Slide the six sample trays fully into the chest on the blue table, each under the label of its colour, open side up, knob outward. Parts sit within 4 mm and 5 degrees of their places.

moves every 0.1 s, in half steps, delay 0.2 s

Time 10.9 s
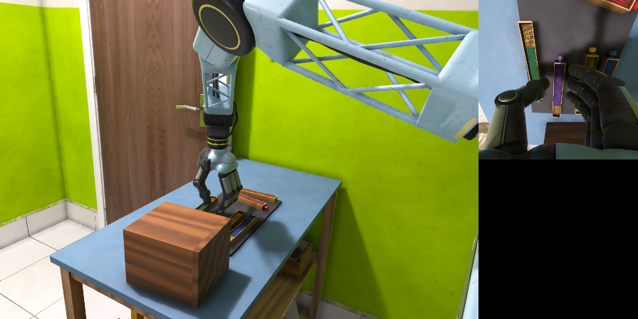C520 R489622492500600500589500455032t500471676i530527678m500527678r470527678e501493394

R499524497
R500530500
R501530498
R500524500
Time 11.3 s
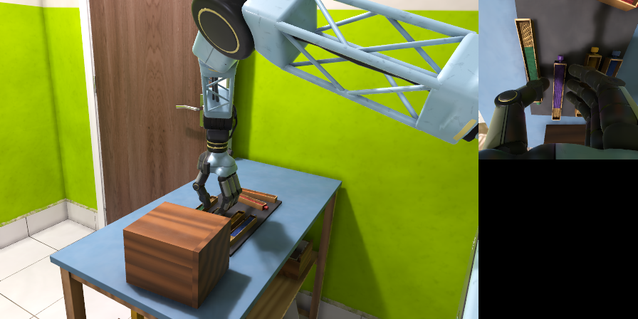C520 R488626491500600500589500455032t500471676i530527678m500527678r470527678e501495395

R500516500500502500500
R502510501
hold
R500502500
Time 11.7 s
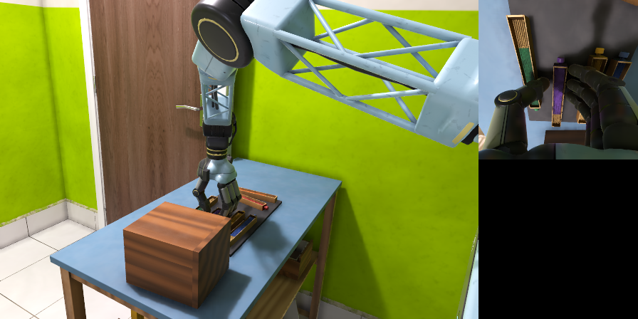C520 R488630491500600500589500455032t500471676i530527678m500527678r470527678e501498396

hold
R500500500
hold
Rt500501500i500498500m500498500r500498500
Rt500505500i500494500m500494500r500494500
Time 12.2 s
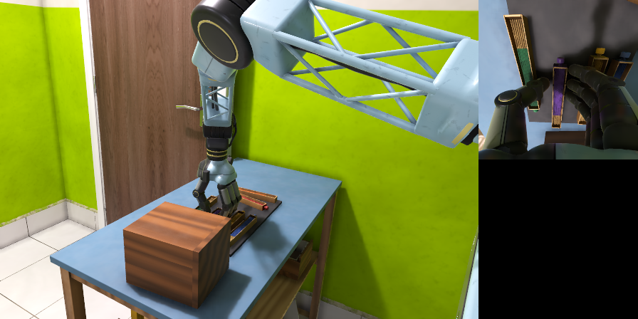C520 R488631491500600500589500455032t500471676i530527678m500527678r470527678e501498396

hold
Rt500505500i500494500m500494500r500494500
Rt500505500i500494500m500494500r500494500
Rt500499500i500494500m500499500r500499500
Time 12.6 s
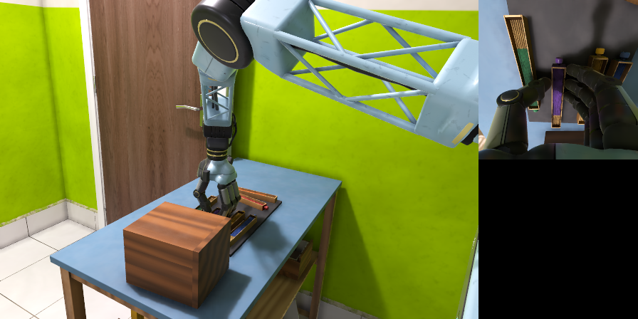C520 R488631491500600500589500455023t500475676i530522678m500522678r470522678e501498396

Rt500508497i500496498m500496498r500496498
Rt500516494i500493497m500492497r500492497
R500498500t500523491i500491496m500489496r500488496
R500486500t500522491i500490496r500489496
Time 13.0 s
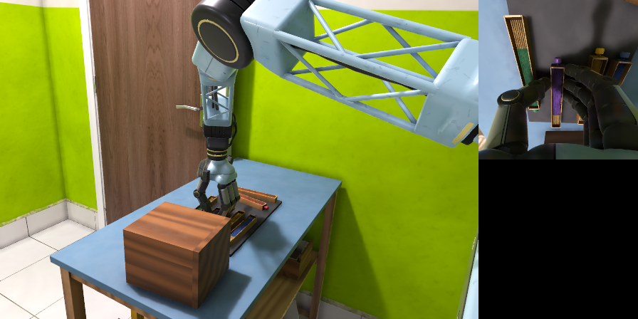C520 R488631491500600500589500455020t500476676i530519678m500520678r470520678e501498396

R498470499i500489496m500488496r500488496
R487454500e498480486
R469446500e496482482
R438454498498496499500e490500484
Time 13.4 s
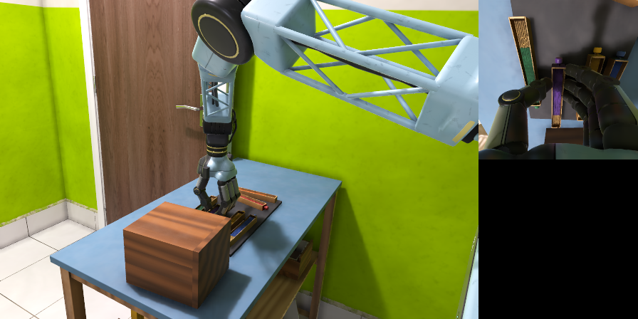C520 R488625491500600501589500454018t500478675i530519678m500520678r470520678e501495394

R413468495498490499500e485516486
R396480493500478500500
R387482488500466500500
R383482479500450500500
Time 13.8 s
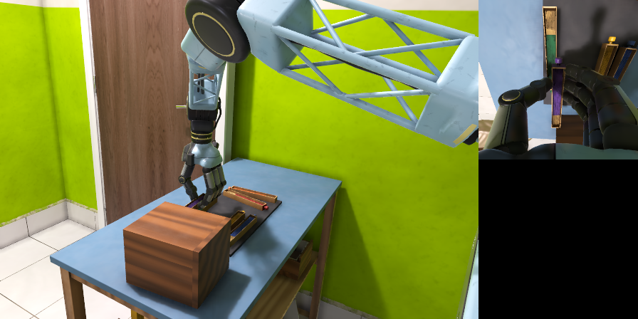C520 R472618490500600500592500461018t500478675i530519678m500520678r470520678e498497391

R384484473500440500500
R386484465500434500500
R391480459500430500500
R395482447500430500500
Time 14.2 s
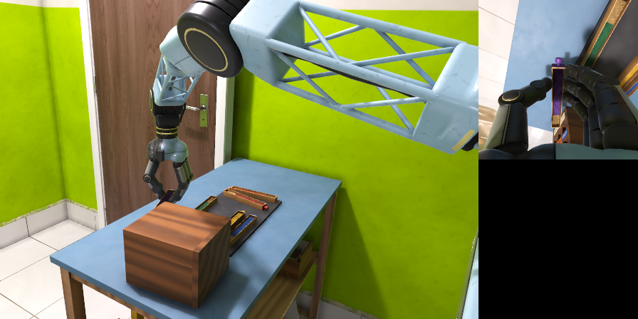C520 R448614485502600500600498501018t500478675i530519678m500520678r470520678e496502390

R401482439500430500500e481516475
R406484428500430500500e480508463
R414484421500430500500e479500456
R427486414500430500500
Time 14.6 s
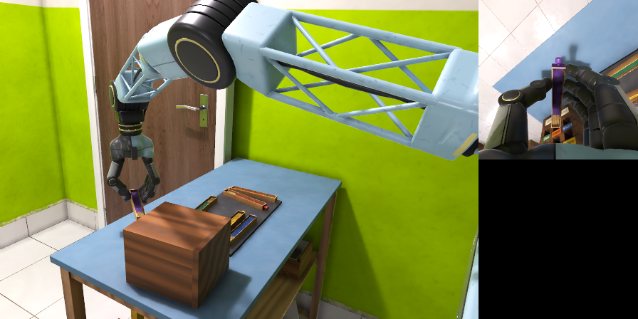C520 R427611473502600501587497550018t500478675i530519678m500520678r470520678e492506385

R439490411500432500500
R457492420502440501500
R474494436502452501500
R488496453500466500500
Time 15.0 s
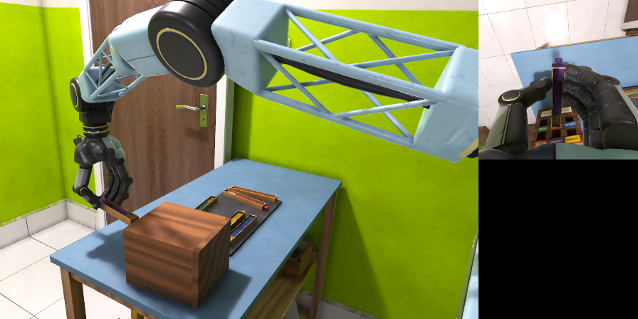C520 R414609455502600503554497584018t500478675i530519678m500520678r470520678e488502375

R496498469498478499500
R505502485
R510500494500498500500
R508498497
